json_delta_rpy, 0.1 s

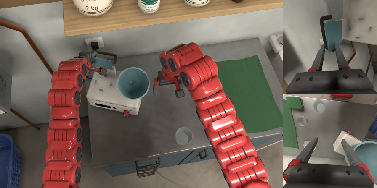R 655 -169 1169, 0 0 -100, 0 100 0, 80. L 872 97 1142, 65 -22 -73, -67 29 -68, 31. Camera 301 -4 1980, 40 -7 -91, -17 -99 0

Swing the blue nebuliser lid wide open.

{"right": {"position": {"x": 0.0, "y": -0.3, "z": 0.0}}, "left": {"position": {"x": 1.9, "y": -1.2, "z": 2.9}, "rotation": {"roll": -0.2, "pitch": 0.4, "yaw": -0.1}}}
